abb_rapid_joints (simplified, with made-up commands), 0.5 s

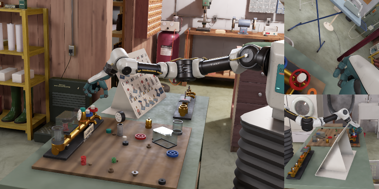R joints 17 69 76 42 -70 43, 423 -724 989, 0 0 -100, 59 -81 0, 24, tips 16 20 107, 17 74 108, 6 44 74, -10 40 66, -22 39 59. Torso joints 335. Base. Camera 1334 600 1482, -64 -71 -28, -75 66 4
MoveAbsJ [16.7,69.3,75.5,41.9,-70.5,42.5], v10, fine, tool0;
g_MoveTo 23.7;
Set_thumb [16.5,19.9,106.6];
Set_index [16.5,73.5,107.7];
Set_middle [6.0,43.8,74.2];
Set_ring [-10.3,40.2,66.0];
Set_little [-21.6,39.2,59.3];
Set_torso [334.9];
Set_base [0.0,0.0,0.0];

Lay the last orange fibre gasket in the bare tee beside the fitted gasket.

MoveAbsJ [15.8,66.8,73.7,40.1,-67.8,41.7], v50, fine, tool0;
g_MoveTo 23.9;
Set_thumb [16.6,19.7,106.6];
Set_index [16.6,72.8,107.7];
Set_middle [6.1,43.8,73.8];
Set_ring [-10.4,40.3,65.5];
Set_little [-21.5,39.5,58.9];
Set_torso [336.1];
